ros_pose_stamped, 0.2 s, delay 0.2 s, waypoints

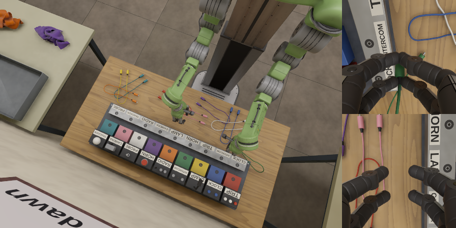R 483 -156 154, 0 26 -97, 100 0 0, 24, tips 18 -20 146, 18 20 147, -18 20 147, -18 -20 147. L 533 162 149, 1 4 -100, -99 15 0, 0, tips 18 4 145, 18 -5 145, -18 -8 146, -18 10 147. Base. Camera 750 -108 1237, -23 -10 -97, -40 92 0
right_pose: {position: {x: 0.4834, y: -0.1556, z: 0.1544}, orientation: {x: -0.702, y: -0.700, z: -0.094, w: 0.092}}
right_gripper: {position: 0.0239}
right_thumb: {thumb_x: 0.0184, thumb_y: -0.0199, thumb_z: 0.1464}
right_index: {index_x: 0.0184, index_y: 0.0199, index_z: 0.1468}
right_middle: {middle_x: -0.0184, middle_y: 0.0199, middle_z: 0.1468}
right_ring: {ring_x: -0.0184, ring_y: -0.0199, ring_z: 0.1468}
left_pose: {position: {x: 0.5328, y: 0.1618, z: 0.1492}, orientation: {x: -0.653, y: 0.757, z: 0.015, w: 0.016}}
left_gripper: {position: 0.0000}
left_thumb: {thumb_x: 0.0184, thumb_y: 0.0039, thumb_z: 0.1452}
left_index: {index_x: 0.0184, index_y: -0.0055, index_z: 0.1452}
left_middle: {middle_x: -0.0184, middle_y: -0.0075, middle_z: 0.1464}
left_ring: {ring_x: -0.0184, ring_y: 0.0102, ring_z: 0.1467}
base: {forward: 0.0000, left: 0.0000, turn_left: 0.000}

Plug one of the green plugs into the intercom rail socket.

right_pose: {position: {x: 0.4834, y: -0.1557, z: 0.1542}, orientation: {x: -0.702, y: -0.700, z: -0.094, w: 0.092}}
right_gripper: {position: 0.0241}
right_index: {index_x: 0.0184, index_y: 0.0202, index_z: 0.1469}
right_middle: {middle_x: -0.0184, middle_y: 0.0202, middle_z: 0.1469}
right_ring: {ring_x: -0.0184, ring_y: -0.0202, ring_z: 0.1469}
left_pose: {position: {x: 0.5578, y: 0.1474, z: 0.1486}, orientation: {x: -0.623, y: 0.776, z: 0.060, w: 0.076}}
left_thumb: {thumb_x: 0.0184, thumb_y: -0.0196, thumb_z: 0.1301}
left_index: {index_x: 0.0184, index_y: 0.0289, index_z: 0.1205}
left_middle: {middle_x: -0.0184, middle_y: 0.0297, middle_z: 0.1203}
left_ring: {ring_x: -0.0184, ring_y: -0.0292, ring_z: 0.1197}
base: {forward: -0.0003, left: -0.0004, turn_left: 0.000}
